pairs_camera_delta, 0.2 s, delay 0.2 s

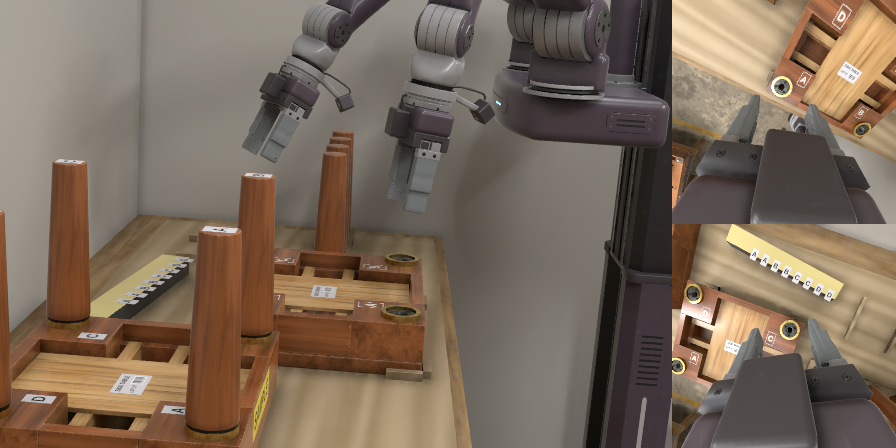R -119 -121 1795, -47 88 -2, -45 -22 87, 66. L 94 -36 1501, -21 96 18, -25 -23 94, 66. Base. Camera 1391, 6 -97 -22

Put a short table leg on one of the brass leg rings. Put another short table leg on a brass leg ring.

R: position x=+3 y=-37 z=-8 | L: position x=+3 y=-37 z=-8 rotation rx=+0.0 ry=+0.1 rz=-0.1 | base forward=+0 left=+0 turn_left=+0.0
